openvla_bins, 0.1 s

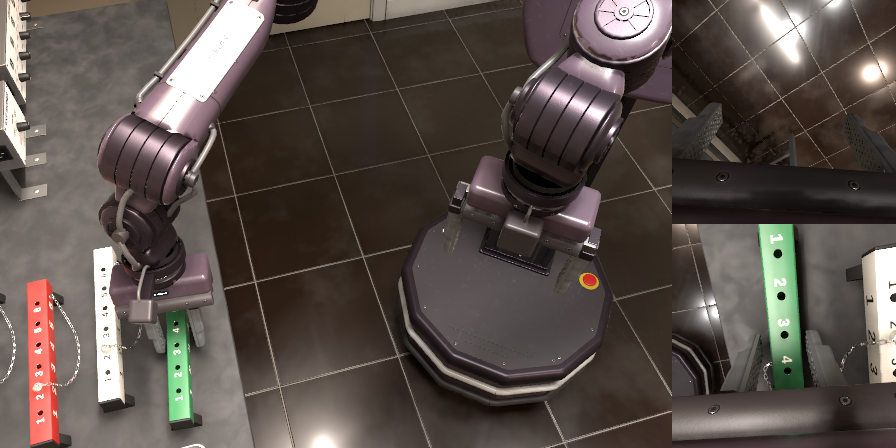R -200 146 812, 4 77 64, -98 14 -11, 39. L 180 37 671, 0 57 82, 92 33 -23, 110. Camera 1639, 1 -57 -82

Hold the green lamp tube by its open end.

128 128 128 128 128 128 0 128 128 128 128 128 128 255
